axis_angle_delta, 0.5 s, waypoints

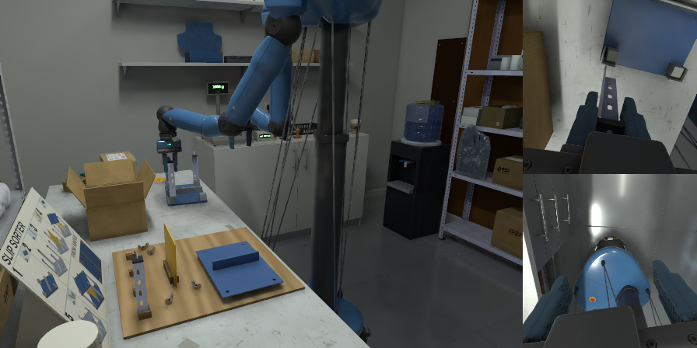R 260 -443 187, 0 0 -100, -78 -62 0, 94. L 524 -52 168, -1 0 -100, -94 -35 0, 28. Base. Camera 134 1400 573, 1 -96 -28, -100 -1 0

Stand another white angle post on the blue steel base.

right position: 0.0 0.0 0.0
left position: 0.9 -2.2 0.1; rotation: -0.11 -0.02 -0.99 3.4; gripper: 0.1
base: 0.0 0.0 0.0
